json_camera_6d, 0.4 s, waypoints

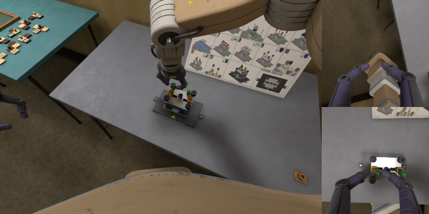R 45 -85 586, 10 28 95, 90 37 -21, 26, tips 0 -22 146, 0 21 146. L -420 38 439, 0 50 87, 67 -64 37, 29, tips 0 23 146, 0 -22 146. Base. Head -5 60. Camera 619, 0 -50 -87
{"right": {"position": [0.045, -0.085, 0.586], "rotation": [0.415, -0.884, 0.215, 0.904, 0.375, -0.206], "gripper": 0.026, "thumb": [0.000, -0.022, 0.146], "index": [0.000, 0.021, 0.146]}, "left": {"position": [-0.420, 0.038, 0.439], "rotation": [-0.738, -0.587, 0.333, 0.675, -0.640, 0.368], "gripper": 0.029, "thumb": [0.000, 0.023, 0.146], "index": [0.000, -0.022, 0.146]}, "base": [0.000, 0.000, 0.000], "head": [-0.085, 1.046]}

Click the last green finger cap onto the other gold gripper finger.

{"right": {"position": [0.047, -0.083, 0.585], "rotation": [0.413, -0.887, 0.207, 0.904, 0.370, -0.215], "gripper": 0.026, "thumb": [0.000, -0.022, 0.146], "index": [0.000, 0.021, 0.146]}, "left": {"position": [-0.419, 0.038, 0.439], "rotation": [-0.736, -0.589, 0.333, 0.677, -0.637, 0.369], "gripper": 0.029, "thumb": [0.000, 0.023, 0.146], "index": [0.000, -0.022, 0.146]}, "base": [0.000, 0.000, -0.001], "head": [-0.085, 1.046]}
